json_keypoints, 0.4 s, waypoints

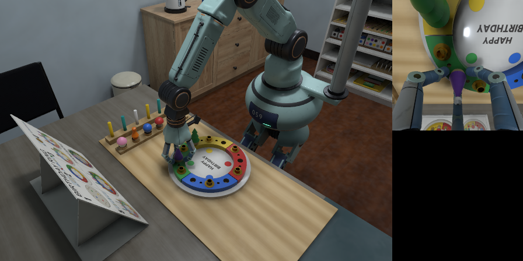R 490 -36 55, 0 0 -100, 51 86 0, 37, tips 0 -27 146, 23 14 146, -23 14 146. Base. Camera 934 518 744, -54 -56 -63, -72 69 0
{"arm": {"points": [490.5, -35.8, 175.0, 475.8, -60.4, 55.0, 505.1, -11.2, 55.0], "thumb": [0.0, -26.9, 145.9], "index": [22.9, 13.5, 145.8], "middle": [-22.9, 13.5, 145.8]}, "base": [0.0, 0.0, 0.000]}

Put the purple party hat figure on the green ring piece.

{"arm": {"points": [490.7, -36.0, 186.5, 473.4, -64.1, 66.5, 507.3, -7.4, 66.6], "thumb": [0.0, -30.5, 146.9], "index": [26.1, 15.1, 146.6], "middle": [-27.3, 15.4, 146.7]}, "base": [0.1, 0.4, 0.000]}
